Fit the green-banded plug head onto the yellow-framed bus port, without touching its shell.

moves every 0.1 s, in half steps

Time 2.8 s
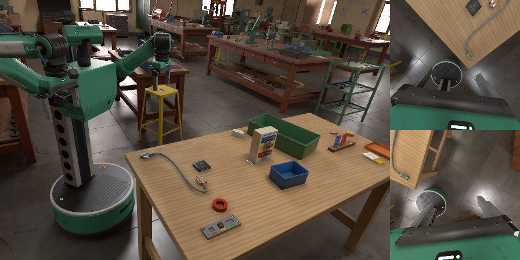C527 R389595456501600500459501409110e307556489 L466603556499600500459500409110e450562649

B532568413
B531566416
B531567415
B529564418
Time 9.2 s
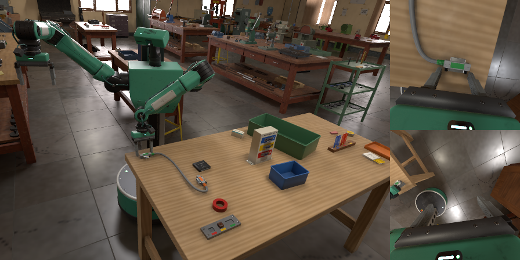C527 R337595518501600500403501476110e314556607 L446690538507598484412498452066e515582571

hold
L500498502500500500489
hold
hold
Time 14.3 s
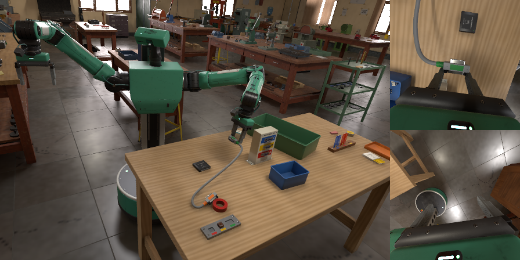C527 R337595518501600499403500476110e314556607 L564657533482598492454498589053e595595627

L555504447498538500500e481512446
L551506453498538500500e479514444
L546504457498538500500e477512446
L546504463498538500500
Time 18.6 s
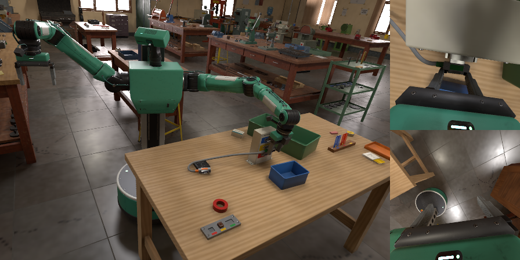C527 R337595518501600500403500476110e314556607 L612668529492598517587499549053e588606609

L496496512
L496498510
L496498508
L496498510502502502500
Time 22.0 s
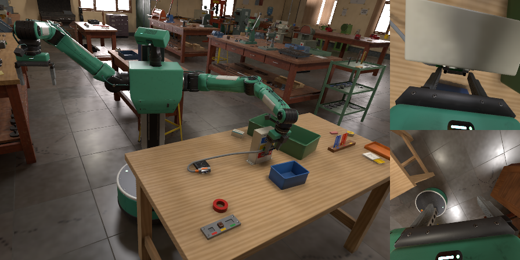C527 R337595518501600500403500476110e314556607 L610668532491598518587499549066e591606613

L512494478
L516488470
L518480468
L518476470
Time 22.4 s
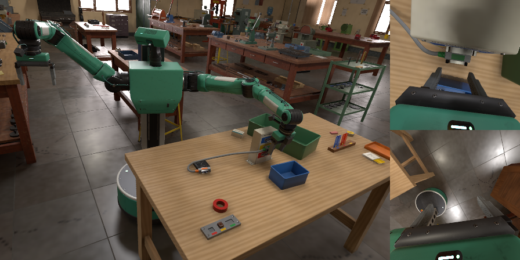C527 R338595518501600500403500476110e314556607 L613665526491598518587499549066e585608604

L512482478e465522448
L506492492e482526470
Le494518488
hold
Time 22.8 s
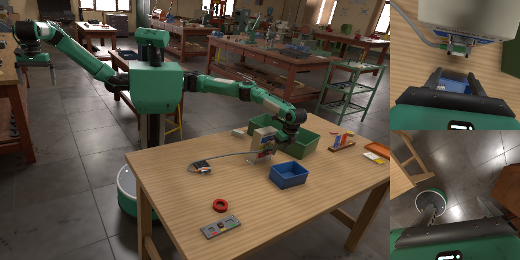C527 R337595518501600500403501476110e314556607 L615663523491598518587499549066e581611598

L500498504500500500500
hold
L498498502
hold
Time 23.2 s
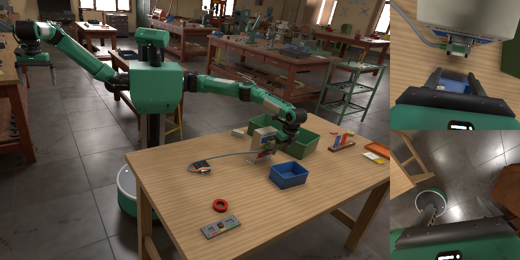C527 R337595518501600500403500476110e314556607 L616663523491598518587499549066e581611598

hold
L498478502500494500500
L498454502500488500500
L496434504500482500500
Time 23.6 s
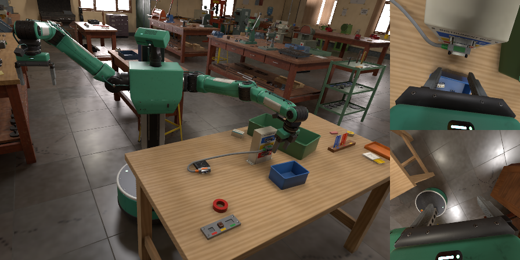C527 R338595518501600500403500476110e314556607 L615660523491598518586499552066e580609597

L498424504500478500500
L498430504500480500500
L496446504500486500500
L498464504500490500500
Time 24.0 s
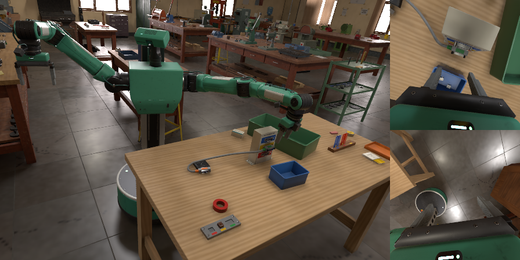C527 R337595518501600500403500476110e314556607 L615646523488598516577499563066e577604595

L498476504500494500500
hold
L500496504
hold
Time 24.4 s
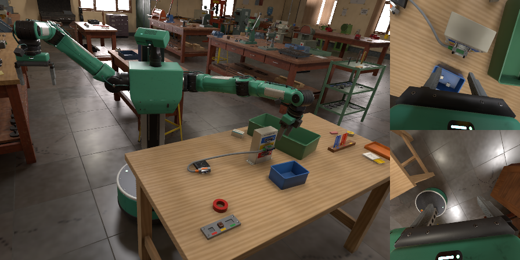C527 R337595518501600500403500476110e314556607 L615642522488598516575499566066e575603593

L498500504
hold
hold
hold
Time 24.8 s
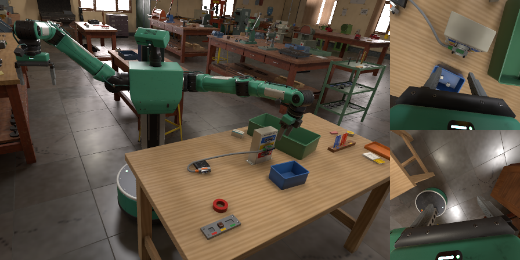C527 R337595518501600500403500476110e314556607 L615642522488598516575499566066e575603593

hold
hold
hold
hold
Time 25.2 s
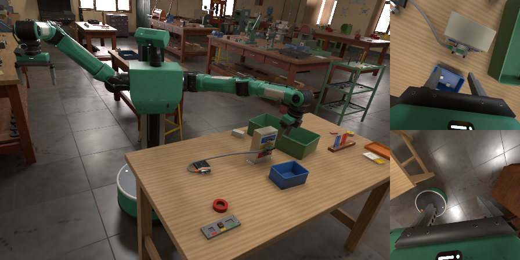C527 R337595518501600500403500476110e314556607 L615642522488598516575499566066e575603593

hold
hold
hold
hold
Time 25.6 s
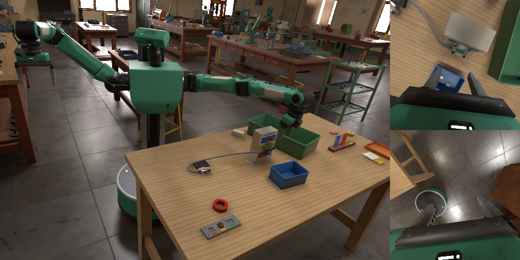C527 R337595518501600500403500476110e314556607 L615642522488598516575499566066e575603593

done
